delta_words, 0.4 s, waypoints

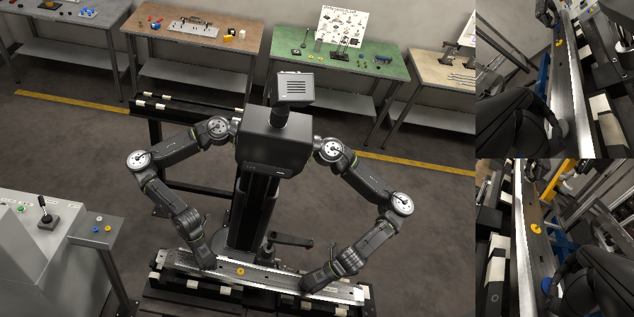R 13 1089 496, 0 100 0, 67 0 -74, 0, tips 14 33 91, 16 45 92, 5 38 53, -9 36 47, -18 35 43. L 363 1106 445, 0 100 0, 95 0 32, 0, tips 15 -33 91, 16 -45 92, 5 -38 52, -8 -36 47, -18 -35 43. Base. Camera 1287, 8 73 68, 99 -11 0

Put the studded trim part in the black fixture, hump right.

R left 2 down 15 near 2t506522483i505480482m500500500r500500500l501499501 L left 1 down 13 near 2 tipaway 0t505478484i505520482m500501501r500501500l501501501 B500500500
